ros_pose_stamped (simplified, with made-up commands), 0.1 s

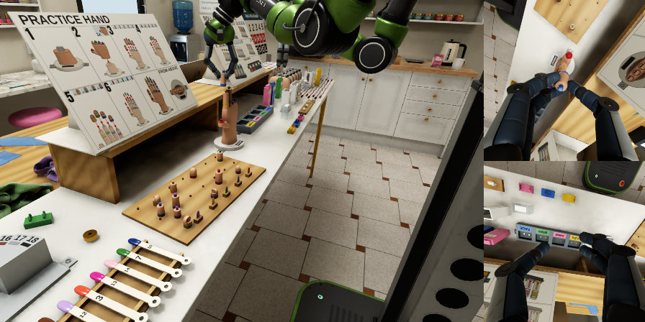R 482 -374 272, -1 0 -100, -31 95 0, 45, tips 0 -31 146, 12 31 147, -12 31 147. L 588 -89 259, -8 -2 -100, 90 42 -8, 5, tips 0 11 144, 12 -15 146, -12 -9 145. Base. Camera 171 727 433, 34 -82 -46, -92 -40 4
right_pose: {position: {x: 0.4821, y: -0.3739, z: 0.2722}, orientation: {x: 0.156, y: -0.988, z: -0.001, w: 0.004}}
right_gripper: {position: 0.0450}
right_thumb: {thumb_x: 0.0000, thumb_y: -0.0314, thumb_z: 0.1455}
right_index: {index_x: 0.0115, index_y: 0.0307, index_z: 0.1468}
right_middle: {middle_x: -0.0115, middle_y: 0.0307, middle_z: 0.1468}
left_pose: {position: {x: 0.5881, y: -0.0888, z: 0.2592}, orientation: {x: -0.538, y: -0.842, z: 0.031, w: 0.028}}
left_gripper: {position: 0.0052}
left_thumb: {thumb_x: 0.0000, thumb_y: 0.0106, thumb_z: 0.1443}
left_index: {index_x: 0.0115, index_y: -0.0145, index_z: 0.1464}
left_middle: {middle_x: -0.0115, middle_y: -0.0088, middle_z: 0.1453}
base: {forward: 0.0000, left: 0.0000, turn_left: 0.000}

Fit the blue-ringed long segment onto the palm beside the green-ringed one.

right_gripper: {position: 0.0449}
right_thumb: {thumb_x: 0.0000, thumb_y: -0.0313, thumb_z: 0.1458}
right_index: {index_x: 0.0115, index_y: 0.0303, index_z: 0.1472}
right_middle: {middle_x: -0.0115, middle_y: 0.0303, middle_z: 0.1472}
left_pose: {position: {x: 0.5858, y: -0.1414, z: 0.2562}, orientation: {x: -0.552, y: -0.832, z: 0.034, w: 0.028}}
left_gripper: {position: 0.0000}
left_thumb: {thumb_x: 0.0000, thumb_y: 0.0012, thumb_z: 0.1400}
left_index: {index_x: 0.0115, index_y: -0.0015, index_z: 0.1414}
left_middle: {middle_x: -0.0115, middle_y: -0.0036, middle_z: 0.1431}
